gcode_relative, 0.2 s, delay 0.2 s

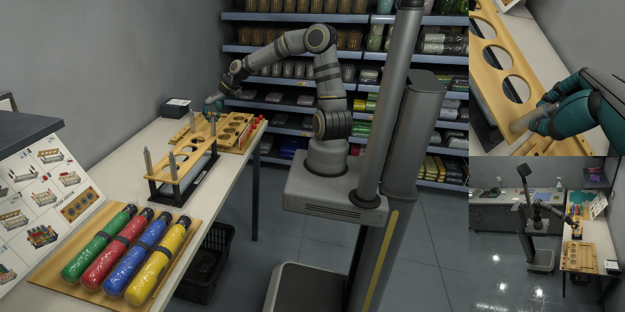R 504 -89 1026, 0 5 -100, 94 34 2, 13, tips 13 26 105, 17 52 106, 4 51 105. Base. Camera 75 965 1524, 27 -82 -51, -95 -30 -2

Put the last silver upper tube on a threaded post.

G91 G1 X0.0 Y0.0 Z0.0 A0.0 B0.0 C0.0 S17.5
M100 (thumb) -0.4 -2.4 0.1
M100 (index) -0.4 2.0 0.1
M100 (middle) -0.5 1.3 0.0
